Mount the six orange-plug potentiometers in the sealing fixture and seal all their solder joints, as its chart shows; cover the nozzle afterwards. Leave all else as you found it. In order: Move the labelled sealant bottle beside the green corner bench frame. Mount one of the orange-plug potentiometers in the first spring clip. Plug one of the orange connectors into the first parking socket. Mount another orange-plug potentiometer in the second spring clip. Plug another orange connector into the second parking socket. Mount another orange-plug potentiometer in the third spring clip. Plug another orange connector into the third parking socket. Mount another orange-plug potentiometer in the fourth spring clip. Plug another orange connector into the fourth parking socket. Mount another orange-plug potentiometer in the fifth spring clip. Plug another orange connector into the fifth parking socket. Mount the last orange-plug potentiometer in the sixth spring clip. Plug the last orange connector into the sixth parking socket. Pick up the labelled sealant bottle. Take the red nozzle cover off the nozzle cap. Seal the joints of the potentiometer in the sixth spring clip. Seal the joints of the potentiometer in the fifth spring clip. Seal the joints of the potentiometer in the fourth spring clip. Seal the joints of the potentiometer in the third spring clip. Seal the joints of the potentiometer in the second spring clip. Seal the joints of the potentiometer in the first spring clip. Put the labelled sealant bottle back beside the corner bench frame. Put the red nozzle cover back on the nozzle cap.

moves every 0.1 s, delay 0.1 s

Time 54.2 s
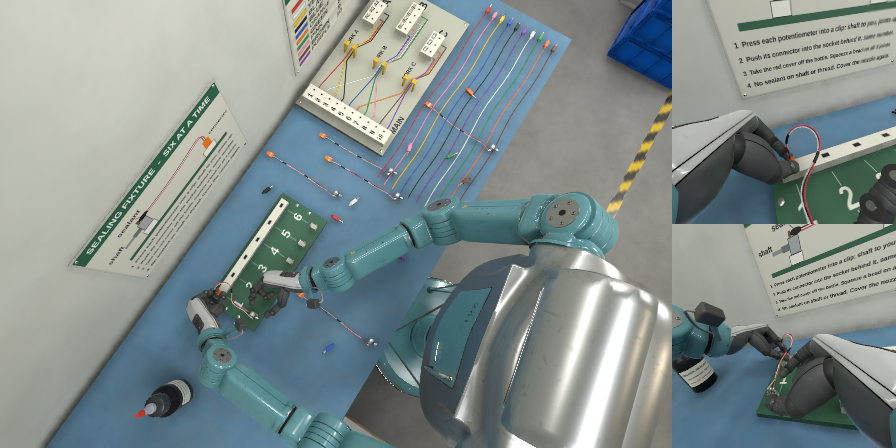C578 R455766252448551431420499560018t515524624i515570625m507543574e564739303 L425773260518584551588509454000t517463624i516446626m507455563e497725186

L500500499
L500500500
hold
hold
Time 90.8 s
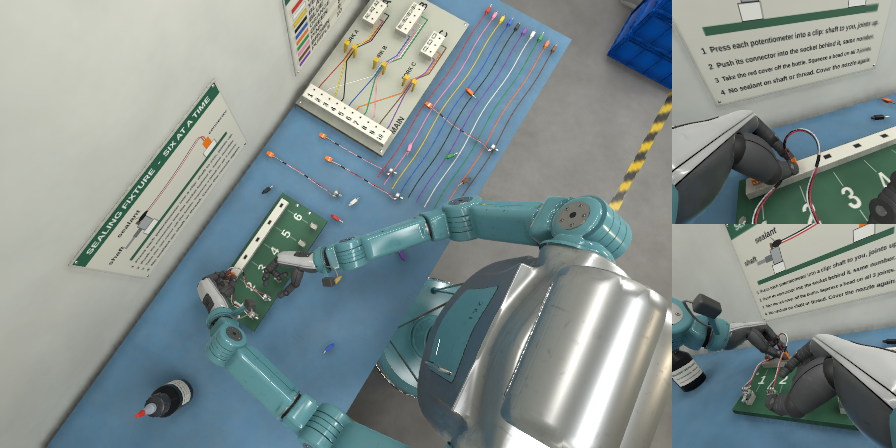C578 R463766264448551431420498559018t515524624i515570625m506544574e576742305 L432772271522584549587505451000t515464625i517447626m507455562e498729190

L500498501498500501500
L500497501495500503500
L501495502490501505500
L501495503488501506500
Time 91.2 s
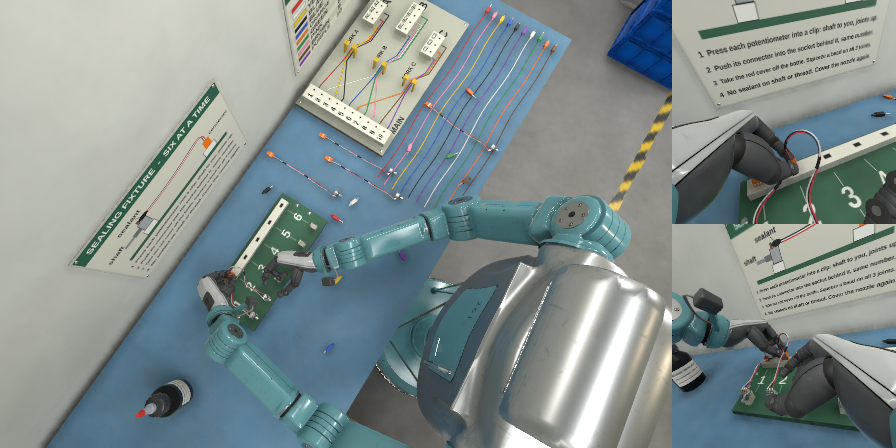C578 R462766265448551431420498560018t515524624i515570625m506544574e576742305 L432771272520587545587505451000t515464625i517447626m507455562e497729190

L500496502492501505500
hold
L500500500499500500500
hold
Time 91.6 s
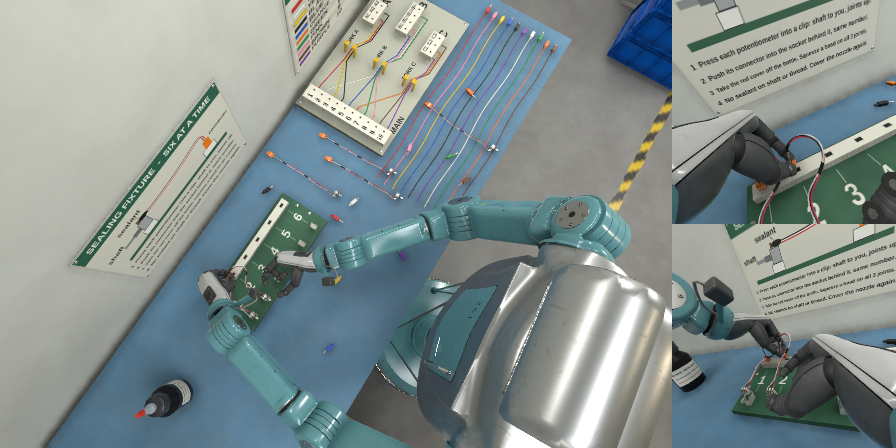C578 R462766265448551431420498559018t515524624i515570625m506544574e576742305 L432770272516592535586505450000t512463624i517448626m507455562e496727191

hold
hold
L501499500t506478492i503521491
L502498501t505481493i502519492
